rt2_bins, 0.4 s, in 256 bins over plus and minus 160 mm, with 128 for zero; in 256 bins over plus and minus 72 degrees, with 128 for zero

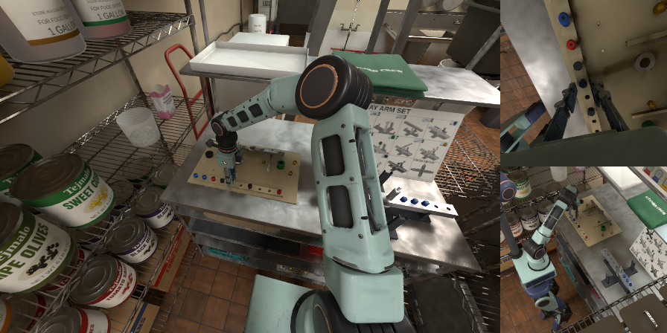R 449 346 52, 0 0 -100, 100 1 0, 34. Base. Camera -4 154 677, 65 16 -75, 24 -97 0

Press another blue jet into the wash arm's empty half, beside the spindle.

0 128 128 122 128 128 128 193 128 128 128
